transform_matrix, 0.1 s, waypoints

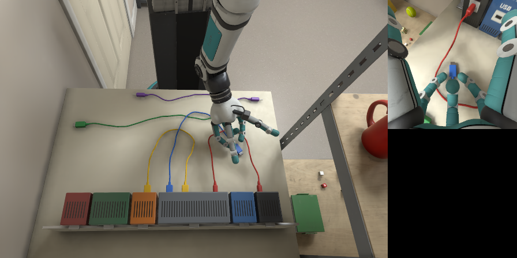R 504 55 35, 64 27 -72, -31 -76 -56, 94, tips 0 -125 123, 112 -36 129, 12 16 147, 13 -17 93, -19 -6 147. Base. Camera 768 -174 756, -41 13 -90, 19 98 6
matrix: 0.699 -0.311 0.644 0.504 -0.586 -0.765 0.267 0.055 0.410 -0.564 -0.717 0.035; gripper: 0.094; thumb: 0.000 -0.125 0.123; index: 0.112 -0.036 0.129; middle: 0.012 0.016 0.147; ring: 0.013 -0.017 0.093; little: -0.019 -0.006 0.147
base: 0.000 0.000 0.000

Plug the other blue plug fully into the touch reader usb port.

matrix: 0.697 -0.312 0.645 0.510 -0.589 -0.763 0.268 0.058 0.409 -0.567 -0.716 0.018; thumb: 0.000 -0.124 0.122
